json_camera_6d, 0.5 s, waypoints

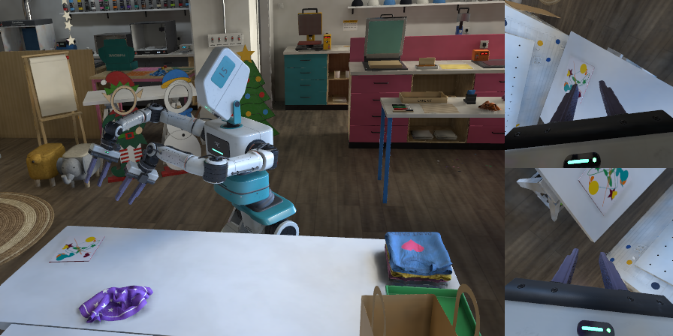R -721 63 2120, -38 92 6, -75 -27 -61, 48. L -529 127 1930, -57 76 30, 73 31 61, 48. Base. Camera 1725, -4 -93 -35
{"right": {"position": [-0.721, 0.063, 2.120], "rotation": [0.547, 0.275, -0.791, -0.746, -0.269, -0.609], "gripper": 0.048}, "left": {"position": [-0.529, 0.127, 1.930], "rotation": [-0.375, -0.569, 0.732, 0.730, 0.305, 0.612], "gripper": 0.048}, "base": [0.000, 0.000, 0.000]}

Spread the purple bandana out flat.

{"right": {"position": [-0.721, 0.063, 2.120], "rotation": [0.547, 0.270, -0.793, -0.746, -0.272, -0.607], "gripper": 0.048}, "left": {"position": [-0.529, 0.127, 1.930], "rotation": [-0.375, -0.570, 0.731, 0.729, 0.306, 0.612], "gripper": 0.048}, "base": [0.040, 0.006, 0.319]}
